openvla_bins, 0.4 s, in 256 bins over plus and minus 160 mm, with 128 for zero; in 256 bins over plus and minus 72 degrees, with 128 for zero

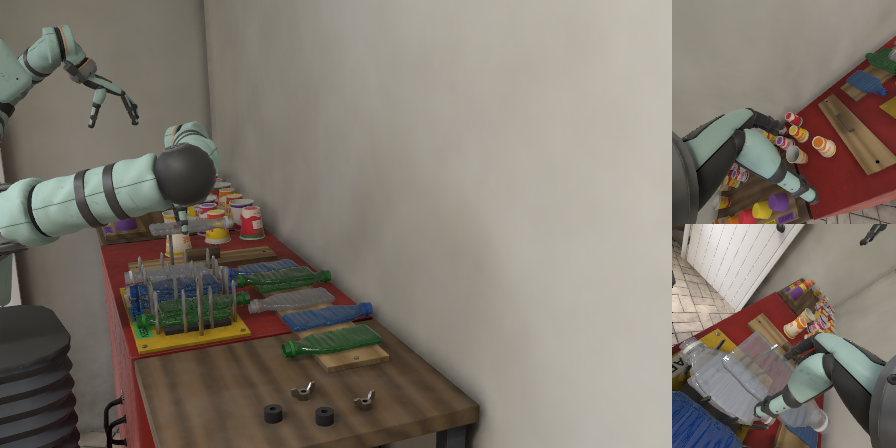R -317 0 1442, 3 97 25, -35 -23 91, 47, tips 13 -2 105, 13 78 106, 5 38 53. L -513 -234 1621, 2 97 24, -84 15 -52, 81, tips 13 10 103, 18 -89 104, 3 -90 105. Base. Camera 506, -2 -97 -25

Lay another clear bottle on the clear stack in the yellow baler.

120 152 128 128 127 128 101 128 128 128 128 128 128 128 128 128 128 128 128 128 128 128 255 128 128 128 128 128 128 128 128 128 128 128 128
